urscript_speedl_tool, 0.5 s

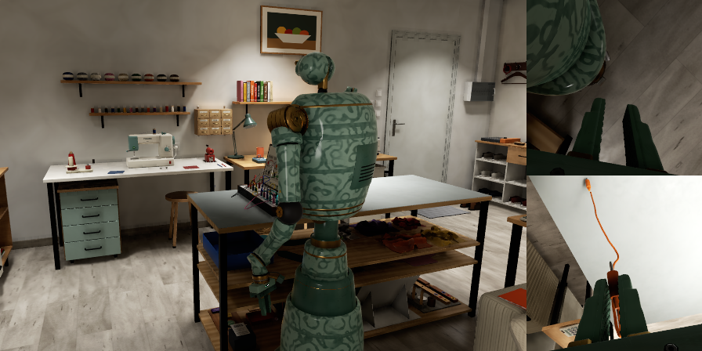R 530 211 2268, 31 94 11, -33 0 94, 10. L 19 850 1495, 15 98 -12, -63 0 -78, 20. Base. Camera 1404, 0 20 98, 100 -1 0

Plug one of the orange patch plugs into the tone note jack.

speedl(in_tool([-0.110, -0.007, -0.265, -0.03, -0.73, -0.05]), a=5) # right
rq_move(255) # right
speedl(in_tool([0.000, 0.000, 0.000, 0.00, 0.00, 0.00]), a=5) # left
rq_move(209) # left
set_base([0.000, 0.000, 0.000])
